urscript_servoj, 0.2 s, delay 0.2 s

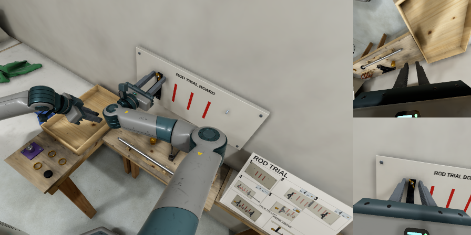R joints 78 10 -103 98 -13 -100 -76, 771 10 381, 99 -15 1, -15 -99 0, 44. L joints 31 47 -42 127 42 -78 29, 578 207 195, 51 -28 -81, 48 88 0, 25. Torso joints 910. Base. Camera 180 -244 951, 60 14 -79, 39 -91 14
servoj([1.3588, 0.1698, -1.8063, 1.7085, -0.2214, -1.7380, -1.3299]) # right
rq_move(168) # right
servoj([0.5431, 0.8212, -0.7316, 2.2250, 0.7302, -1.3605, 0.5088]) # left
rq_move(206) # left
set_torso([0.910])
set_base([0.000, 0.000, 0.0000])

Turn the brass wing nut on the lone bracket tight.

servoj([1.3562, 0.1720, -1.7981, 1.7097, -0.2163, -1.7333, -1.3241]) # right
rq_move(242) # right
servoj([0.5438, 0.8203, -0.7319, 2.2245, 0.7306, -1.3612, 0.5087]) # left
set_base([0.000, 0.000, 0.0002])
